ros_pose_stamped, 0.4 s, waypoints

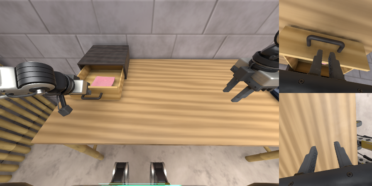R 355 -355 967, -1 0 -100, -100 -1 1, 40. L 410 249 917, 54 0 -84, 1 100 0, 16. Base. Head 0 48. Camera 119 0 1236, 67 0 -74, 0 -100 0
right_pose: {position: {x: 0.3553, y: -0.3547, z: 0.9667}, orientation: {x: 0.711, y: -0.703, z: -0.003, w: 0.003}}
right_gripper: {position: 0.0398}
left_pose: {position: {x: 0.4100, y: 0.2486, z: 0.9166}, orientation: {x: 0.004, y: 0.960, z: 0.001, w: 0.280}}
left_gripper: {position: 0.0155}
base: {forward: 0.0000, left: 0.0000, turn_left: 0.000}
head: {pan: 0.001, tilt: 0.839}

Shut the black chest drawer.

right_pose: {position: {x: 0.3561, y: -0.3546, z: 0.9659}, orientation: {x: 0.711, y: -0.703, z: -0.003, w: 0.003}}
right_gripper: {position: 0.0388}
left_pose: {position: {x: 0.4180, y: 0.2466, z: 0.9006}, orientation: {x: 0.003, y: 0.953, z: -0.002, w: 0.302}}
left_gripper: {position: 0.0141}
base: {forward: -0.0001, left: 0.0000, turn_left: 0.000}
